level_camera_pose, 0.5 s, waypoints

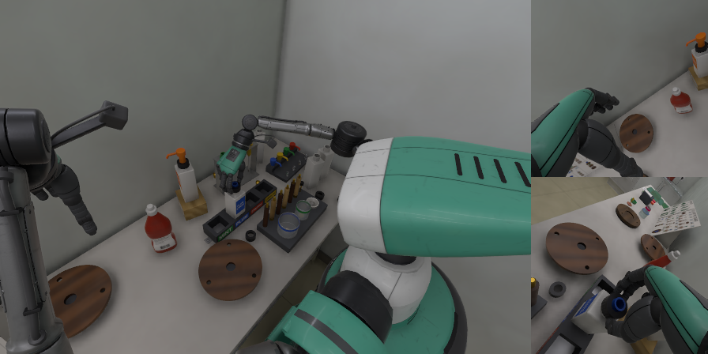R -67 612 593, 0 100 0, -55 0 -84, 35, tips 15 22 125, 24 74 125, 6 70 125, -10 40 66, -21 39 60. L -288 328 254, 1 100 1, 74 0 -67, 96, tips 15 12 123, 21 -106 124, 4 -106 125, -13 -107 122, -28 -104 102. Base. Camera 800, 5 69 72, 100 -7 0
R483653398500600500445500416035t500500500i500500500m500500500r500500500l500500500 L428582314501600501574500433096t500500500i500500500m500500500r500500500l500500500 B500500500

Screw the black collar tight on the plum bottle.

R484653399500600500410500456018t501515496i499492498m500493497r500500497l501501497
